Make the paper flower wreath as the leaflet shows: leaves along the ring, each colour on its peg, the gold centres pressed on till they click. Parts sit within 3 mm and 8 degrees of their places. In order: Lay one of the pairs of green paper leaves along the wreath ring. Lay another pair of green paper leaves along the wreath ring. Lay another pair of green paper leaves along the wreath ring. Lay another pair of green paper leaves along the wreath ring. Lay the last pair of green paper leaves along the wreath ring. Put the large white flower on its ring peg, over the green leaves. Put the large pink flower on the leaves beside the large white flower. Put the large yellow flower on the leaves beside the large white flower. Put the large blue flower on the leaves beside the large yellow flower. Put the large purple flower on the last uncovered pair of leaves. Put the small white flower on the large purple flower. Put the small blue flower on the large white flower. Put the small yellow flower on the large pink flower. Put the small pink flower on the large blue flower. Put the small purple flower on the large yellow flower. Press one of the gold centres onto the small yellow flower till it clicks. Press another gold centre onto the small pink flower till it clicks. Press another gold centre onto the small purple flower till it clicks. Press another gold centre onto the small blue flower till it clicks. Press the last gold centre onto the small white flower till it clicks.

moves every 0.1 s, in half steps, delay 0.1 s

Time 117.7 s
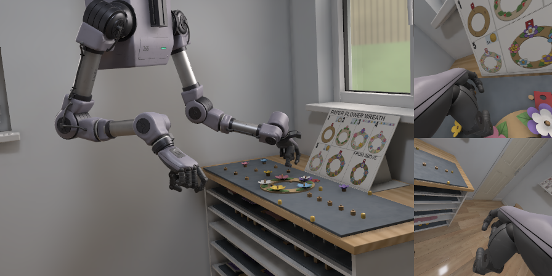C509 R481593587500600501585500448023t515521609i523573610m505543574r489540566l473537559e391544641 L579616751500600499459500409023t515480608i523428609m505457574r489460566l473463559e489550743

L468500606501470502500
L468500608500470500500
L467500607500470500500
L467500607501470502500
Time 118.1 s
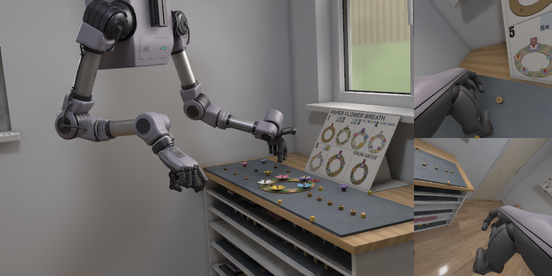C509 R481593587500600501585500448023t515521609i523573610m505543574r489540566l473537559e391544641 L572616774500600499480499402023t515480608i523428609m505457574r489460566l473463559e487546759

L468498606501470502500
L467498607500470500500
L468500604500470500500
L468502604501472502500
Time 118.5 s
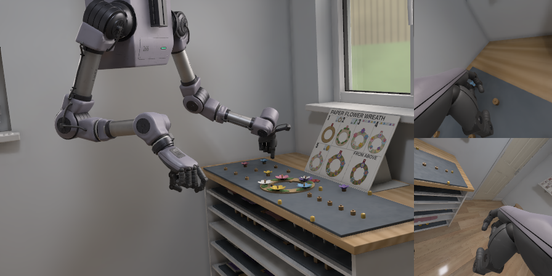C509 R481593587500600501585500448023t515521609i523573610m505543574r489540566l473537559e391544641 L565616797500600499503499400023t515480608i523428609m505457574r489460566l473463559e487540773

L471504595501474502500
L477508580502478499500
L483510554502484499500
L488510532500490500500
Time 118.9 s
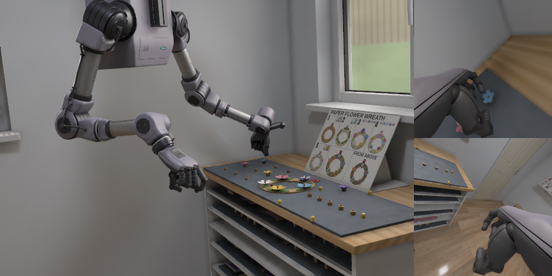C509 R481593587500600501585500448023t515521609i523573610m505543574r489540566l473537559e391544641 L559618817500600500521500402023t515480608i523428609m505457574r489460566l473463559e490536779

L495506515
hold
hold
hold
L500512500
